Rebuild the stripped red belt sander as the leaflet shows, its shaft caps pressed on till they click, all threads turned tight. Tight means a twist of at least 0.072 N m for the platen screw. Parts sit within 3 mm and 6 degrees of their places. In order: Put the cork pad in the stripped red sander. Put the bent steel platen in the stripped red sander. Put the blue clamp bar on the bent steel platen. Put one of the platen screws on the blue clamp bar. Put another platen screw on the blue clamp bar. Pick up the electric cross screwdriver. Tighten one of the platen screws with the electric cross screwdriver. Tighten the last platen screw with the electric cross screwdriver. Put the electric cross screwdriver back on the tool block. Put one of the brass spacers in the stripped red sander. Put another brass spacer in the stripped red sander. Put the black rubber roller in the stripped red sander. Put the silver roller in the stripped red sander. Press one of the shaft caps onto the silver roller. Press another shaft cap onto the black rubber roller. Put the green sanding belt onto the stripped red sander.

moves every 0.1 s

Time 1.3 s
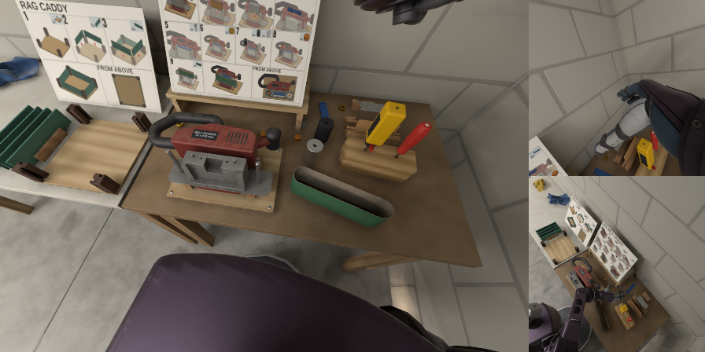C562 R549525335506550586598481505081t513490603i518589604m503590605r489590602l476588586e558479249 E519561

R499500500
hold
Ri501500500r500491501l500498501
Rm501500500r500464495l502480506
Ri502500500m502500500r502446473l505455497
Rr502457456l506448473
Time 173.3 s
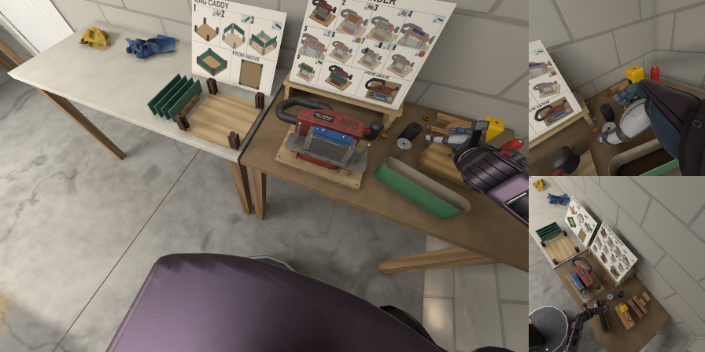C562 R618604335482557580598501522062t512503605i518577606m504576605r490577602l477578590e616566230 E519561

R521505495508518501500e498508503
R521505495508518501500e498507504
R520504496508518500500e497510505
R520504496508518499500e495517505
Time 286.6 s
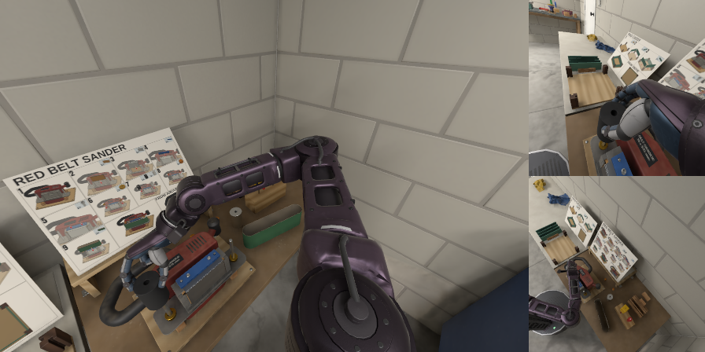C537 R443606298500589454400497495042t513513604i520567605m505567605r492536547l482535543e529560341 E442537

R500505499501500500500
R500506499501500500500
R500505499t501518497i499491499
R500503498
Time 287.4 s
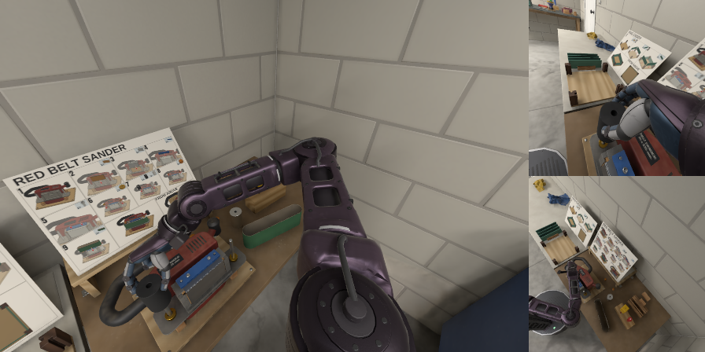C537 R443608298500589455400497495042t513513605i520567605m505567606r492536547l482535543e529561341 E442537

R500511499i499492499
R500523499
R500532499
R500533499
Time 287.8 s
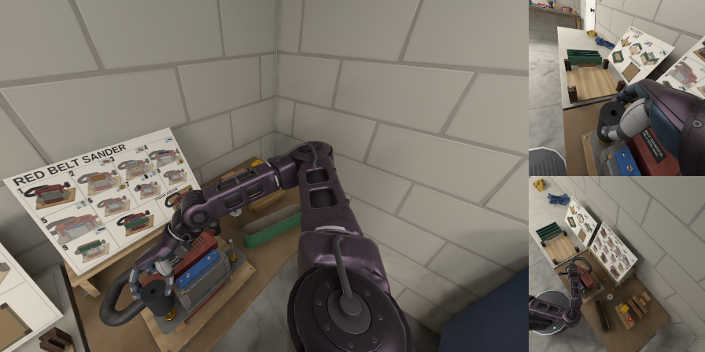C537 R443617298500589455400497495042t513513605i519567605m505567606r492536547l482535543e528564341 E442537

R500529498
R500522499
R500514499
R500509499
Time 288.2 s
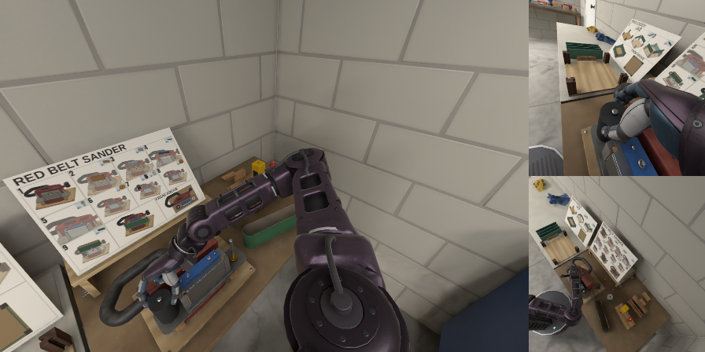C537 R443627298500589454400497494042t513513605i519567605m505568606r492536547l482535543e526568341 E442537

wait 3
R500500499t500508499i500496499m500496499
Rt501500500i500499500m500499500
Rt500498500i500502500m500502500
Rt500496500i500504500m500504500
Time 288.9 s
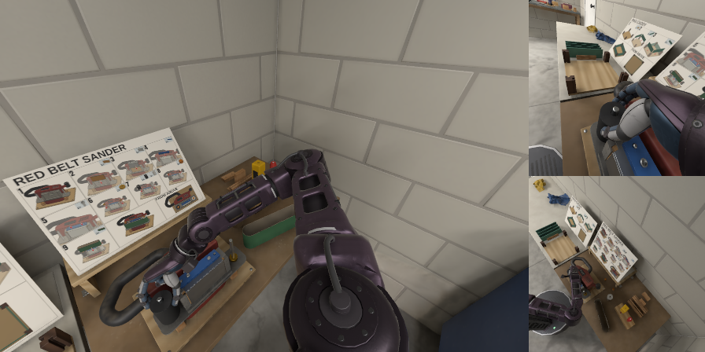C537 R443628298500589455400497495045t513511605i520568605m505568606r492536547l482535543e526568341 E442537

R500500498t500496500i500505500m500505500
Rt500496500i500503500m500503500
Ri500501500m500501500r500499504l500500502
Rr500499503l500499503
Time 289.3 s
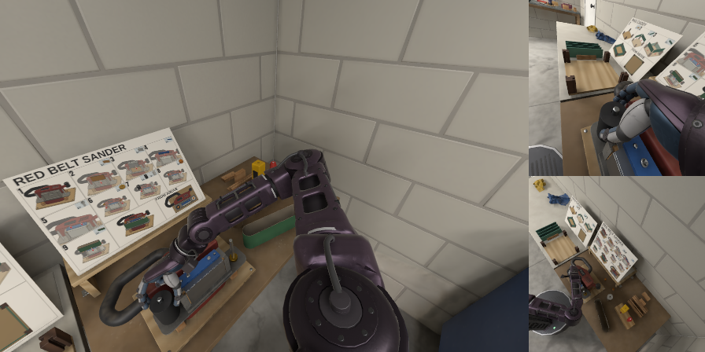C537 R443628298500589455400497495053t513507605i520572605m505573606r492536548l482535543e525568341 E442537

R500491499t499500500r500498506l501498505
R500476500m500499500r500500503l500498504
R504469507500504500500t500495500i500505500m500504500r500500503l500500502
R512473519500510500500t500495500r500500502l500500501
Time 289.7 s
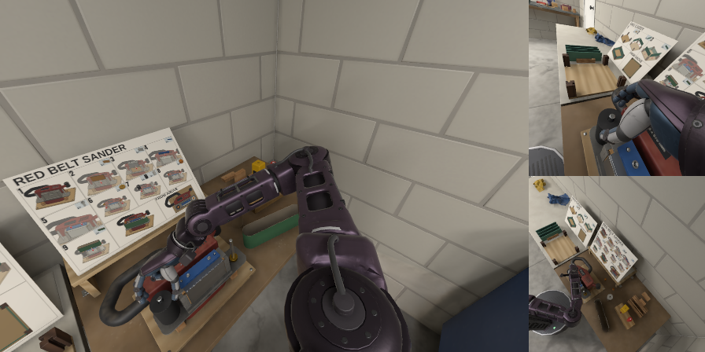C537 R444620300499589455400497497055t513506605i520573605m505573606r492535553l482533548e529565341 E442537

R519483532500515500500t500496500r500499502l500500501
R522490539500518499500r500500501
R523495541500520499500r500500501l500500501
R523496542500520499500
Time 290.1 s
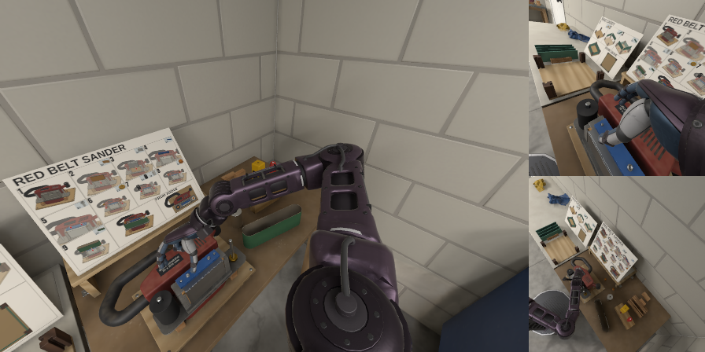C537 R452615315488589456402498521062t513502605i520577605m505576606r492534555l482533549e544563337 E442537

R524496542500520500500l501500501
R524496542500520500500
R523497542500520499500
R523497542500520499500
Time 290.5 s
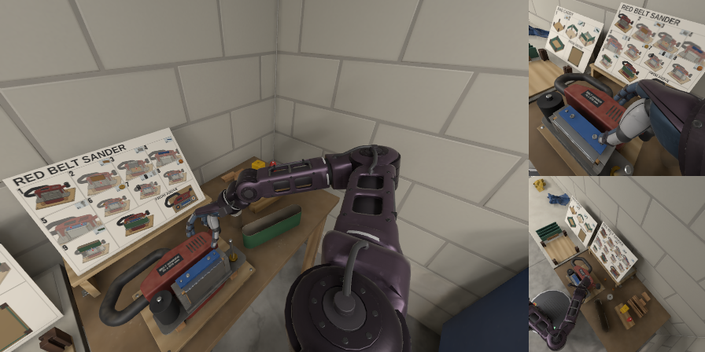C537 R461613333476589461413498548062t512502605i520577605m505576606r492534555l482533550e557560332 E442537

R523496541500520499500
R523496542500520500500
R522497541500520500500
R520498539500520500500
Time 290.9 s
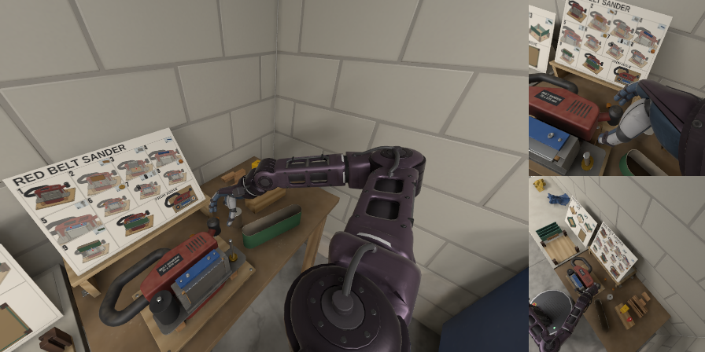C537 R471612351466589469430499571062t512502605i520577605m505576606r492534555l482533550e564559327 E442537

R518500536500521500500
R516503533500521500500
R514506531500520500500
R511509527500520500500
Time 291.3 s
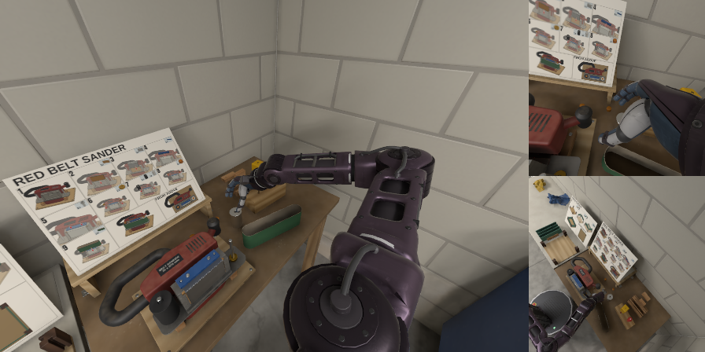C537 R478613366458588479454499589062t512502605i520577605m505576606r492534555l482533550e566558326 E442537

R508512525500520500500
R505514521500520501500
R503516519500520501500
R502517516500520501500
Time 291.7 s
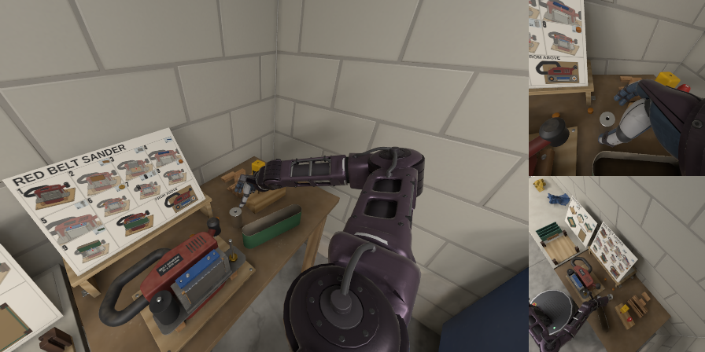C537 R481619376453588491481500598062t512502605i520577605m505576606r492534555l482533550e563560328 E442537

R500519515500521501500
R500520514500521502500
R499523513500518502500
R497528512500515501500
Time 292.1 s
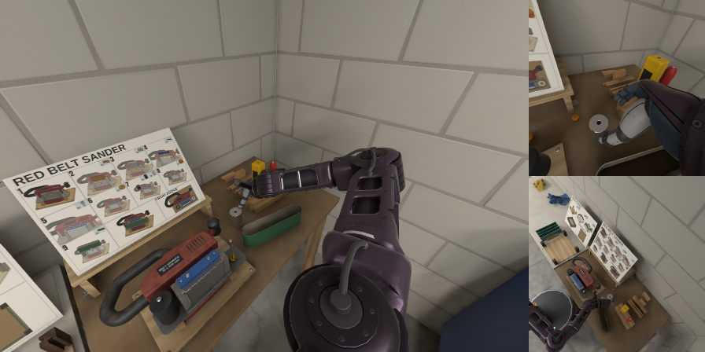C537 R481628383450587504509500600062t512502605i520577605m505576606r492534555l482533550e557562332 E442537

R495529509500510500500
R494527506e479505511
R495520503e485503507
R497511501e490501505
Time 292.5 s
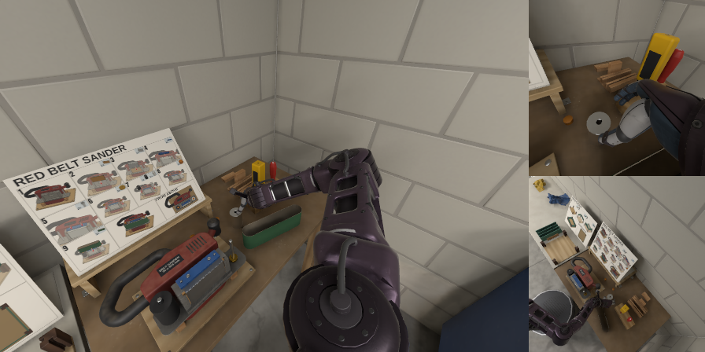C537 R479639386451587509517500598062t512502605i520577605m505576606r492534555l482533550e548565336 E442537

R499506499
R499502499
hold
hold
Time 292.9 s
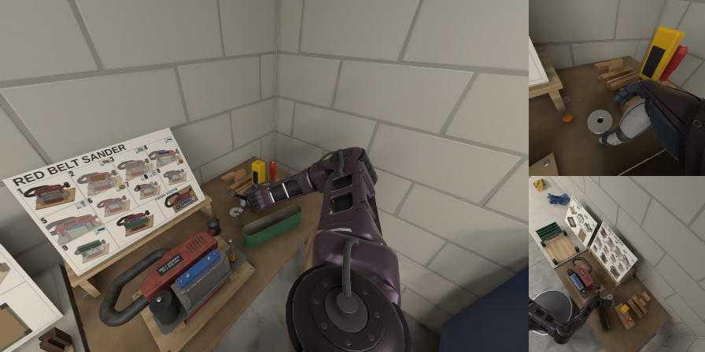C537 R479641387451587509517500598062t512502605i520577605m505576606r492534555l482533550e547565336 E442537

hold
hold
R495507499
R491514499
R489517499
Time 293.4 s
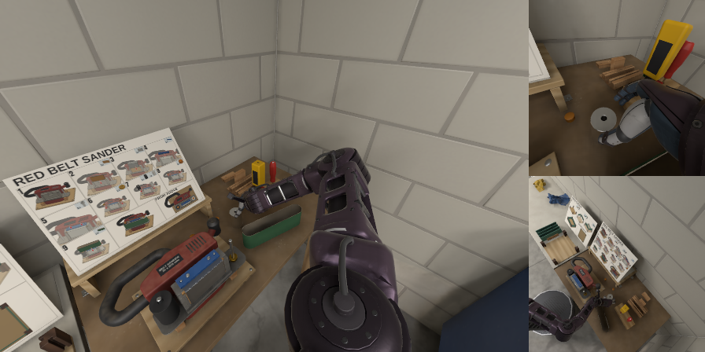C537 R477644387451587509517500598062t512502605i520577605m505576606r492534555l482533550e544566337 E442537

R491515500500501500500
R492512500
R493511500
hold
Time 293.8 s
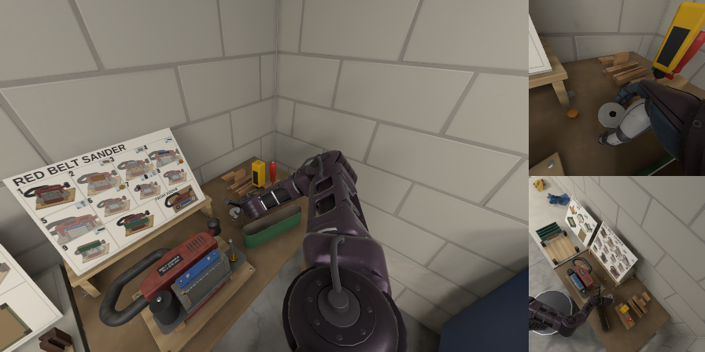C537 R473650387451587509518500598062t512502605i520577605m505576606r492534555l482533550e538568339 E442537

R499502499
hold
Rt500511500i500488500m500489500
hold
Rt500503500i500498500m500496500
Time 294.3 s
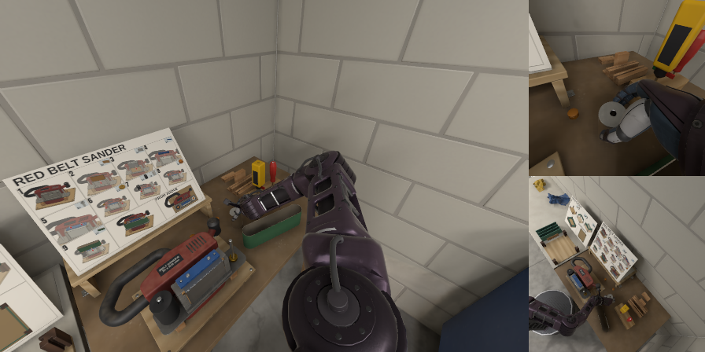C537 R473650387451587509518500598047t513509605i520568605m505568606r492534555l482533550e537569339 E442537

Rt501510499i500497500m500495499r500500499l500500499
Rt502525495i499489499m500489497r500500497l500500498
Rt504540487i499479496m500481494
Rt503538486i498480495m500480493l500500498
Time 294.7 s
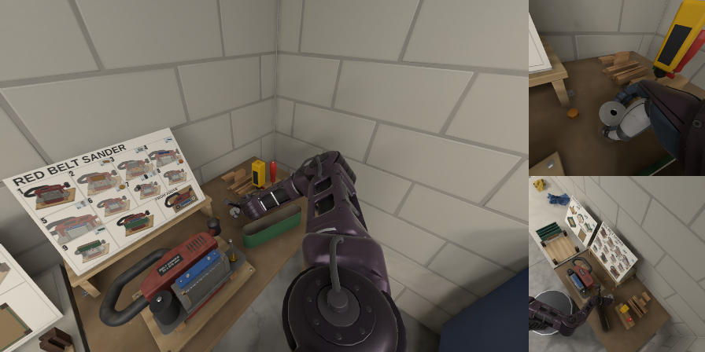C537 R474650387451587509518500598041t513513604i520567606m505567605r492534553l482533548e537569339 E442537

Rt503536487i498479495m500478493r500500498l501500498
Rt502530491i498483497m499482495r500500498
Rt501523495i499487498m499486497r500500498l501500498
Rt501517497i499491499m500490498r500500498l500500498
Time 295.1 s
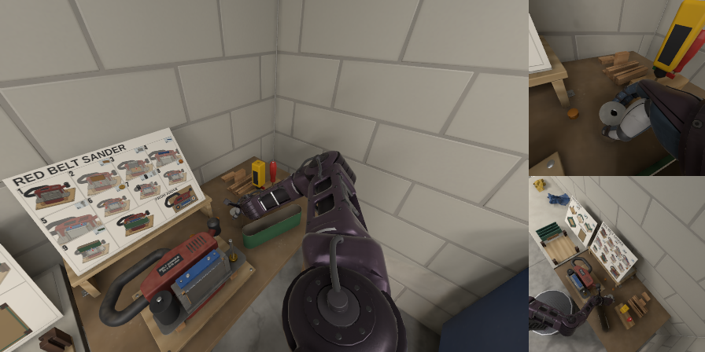C537 R474650387451587509518500598041t513513605i520566605m505567605r492534551l483533546e537569339 E442537

R499495499t500511499i500494500m501493499r500500498
R500488499t500508499i500496500m500494499r500500498l500500498
R500481500t500507499i500497499m500495499r500501498l500501499
R500477499t501506499i500498499m500496499r499501500
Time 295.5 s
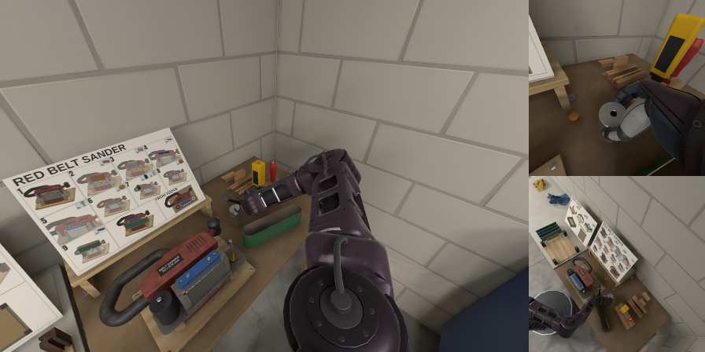C537 R473645387451587509518500598043t512511605i520566605m505567605r492534548l482534544e540567338 E442537

R500481499t501510499i499496499m500494499l500501501
R500489499t502517497i499493499m500491498
Rt503527494i499488498m500487496r500501500
Rt503531492i499486498m500485496r500501499l500500499
Rt503529493r500501498
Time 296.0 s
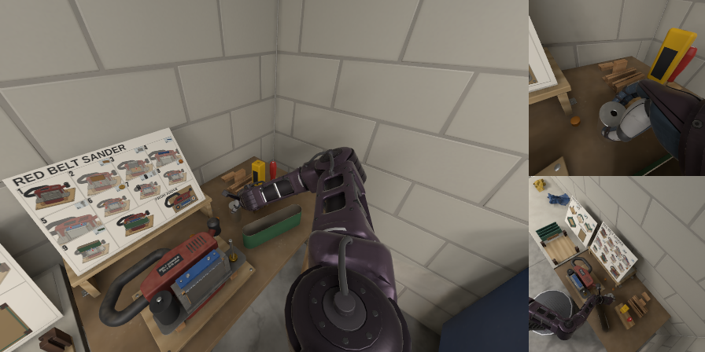C537 R473641387451587509518500598041t513512604i520566605m505566605r491535549l482534545e542565338 E442537

R500491497500498500500t502524495i499489499m499487497l500501498
R500476494500496500500t502521496i499491499m499489498
R501460490500494500500t502516497i499493499m500492498
R501451487500493500500t501512498i499495499m500493498
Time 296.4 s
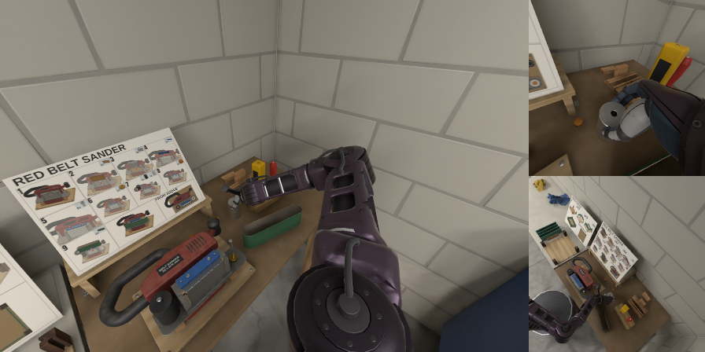C537 R474633385451587507514500599042t513512605i520566605m505566606r491536547l482535543e548563336 E442537

R501447484500490500500t501509499i499496500m500495499
R501448480500487499500t500508499i500497500
R501453476500484499500t501513498i500494499m500493498l500500501
R501461471500482500500t501520497i499491499m500490498
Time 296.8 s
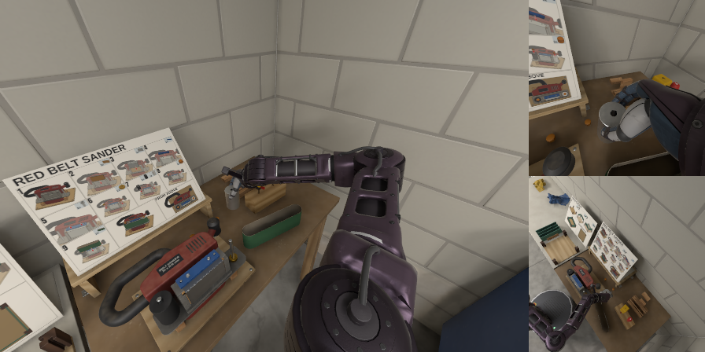C537 R474612377451587498496500600043t513511604i520566605m505566605r491536547l482535543e559561330 E442537

R502472468499481500500t501523496i499490498m500488497
R502481467499480499500
R501487466500480499500t501521496l500500499e514504488
R501491466500481499500t501520496i499491499m500490497
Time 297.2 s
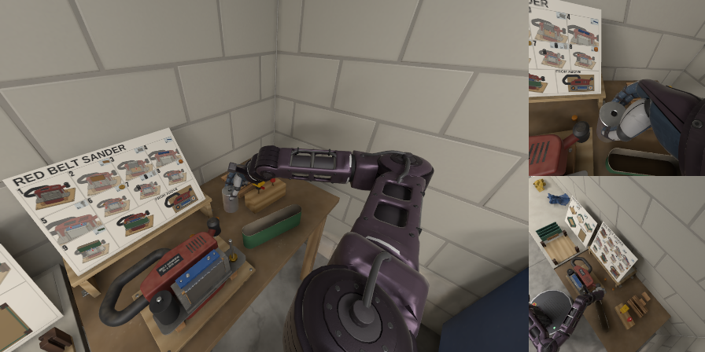C537 R475603364454588485470500595042t513512604i520566605m505566605r491536547l481535543e566562325 E442537

R501493464499481499500t501518497i499492499m500490498
R501495462499480499500t501517497i499493499m500491498
R501496459500481500500t501516497
R502498455500482500500
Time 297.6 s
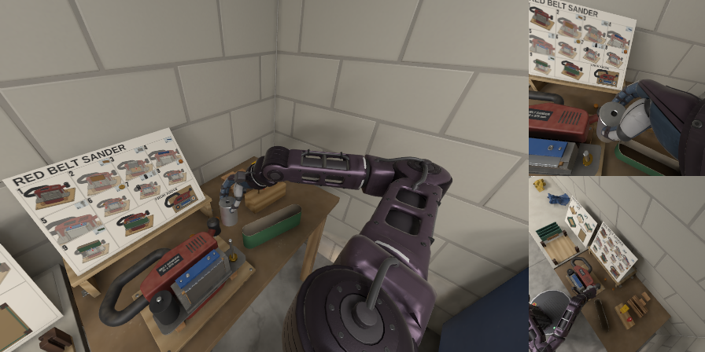C537 R476601348461588474445501584042t513512604i520566605m505566605r491536547l481535543e571562321 E442537

R502502461500485499500
R501508475499491499500t501518497i500492499
R499510488499496500500t501519497m500490498e501502498
R498508496i499491499e501504499
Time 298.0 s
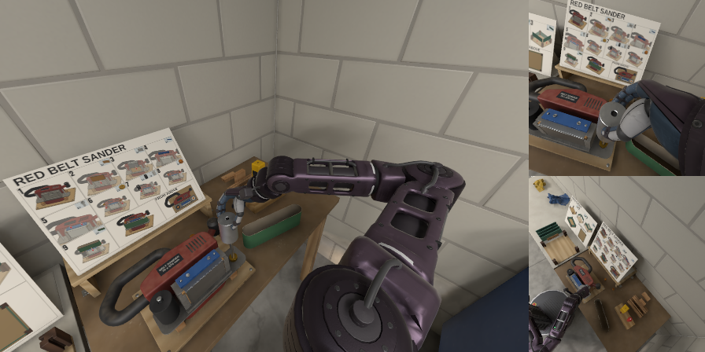C537 R477603337466588468434501575042t513512604i520566605m505566605r491536547l481535543e574562319 E442537

R499505499
Ri499492499
Rt502518497
R499500499t502517497
Ri499493499m500491497
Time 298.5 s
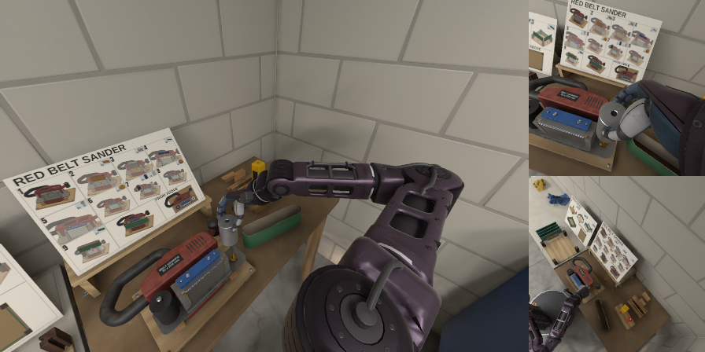C537 R477605337465588468434501575042t513512604i520566605m505566606r491536547l481535543e574563318 E442537

Rt501516498m500491498
hold
Rt501518497
hold
Rt501519497i500492499m500490498
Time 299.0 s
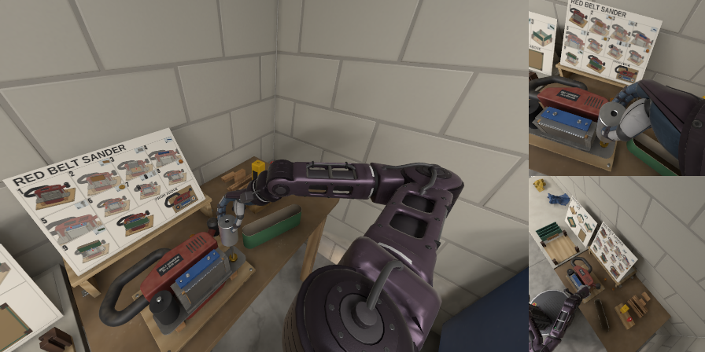C537 R477605337465588468434501575042t513512605i520566605m505566605r491536547l481535543e574563318 E442537

hold
R498500499
Rt500518497i499492499
Rt500517497m500491497
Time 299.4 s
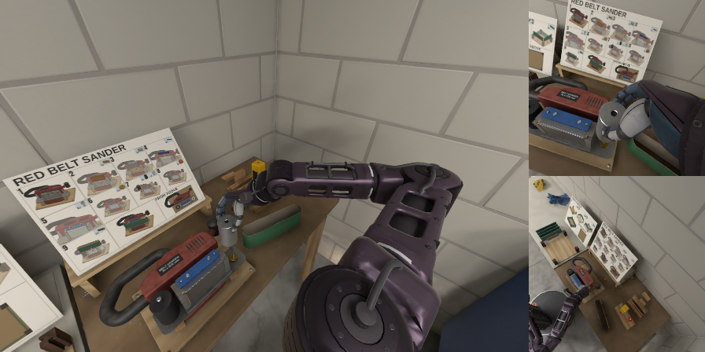C537 R477605337465588468434501575042t513512605i520566605m505566606r491536547l481535543e574563319 E442537

Rt500516497i499493499
Rm500491498
Rt501518497
R499500499501500499500t502520497i499492499m500490498
